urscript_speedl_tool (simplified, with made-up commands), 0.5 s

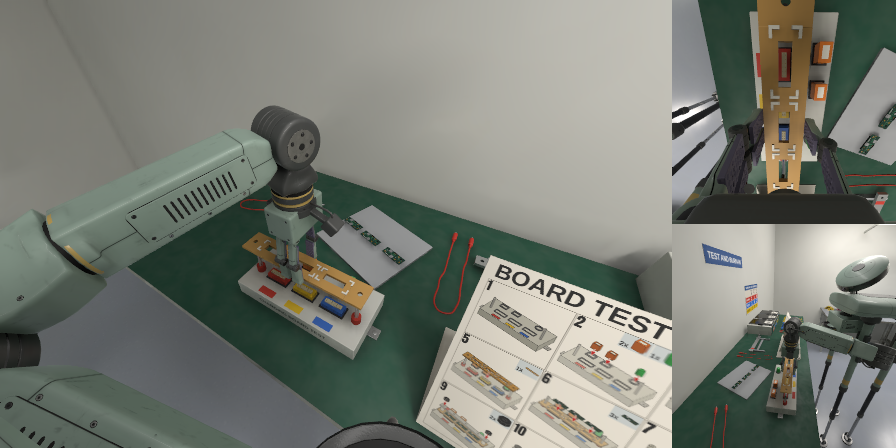R -65 391 337, 0 100 0, 52 0 85, 49. Base. Head 23 41. Camera 535, 0 66 75, 100 0 0

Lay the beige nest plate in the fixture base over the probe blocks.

speedl(in_tool([0.004, 0.000, 0.015, 0.00, 0.00, 0.00]), a=5)
rq_move(170)
set_base([0.000, 0.000, 0.000])
set_head([0.00, 0.00])
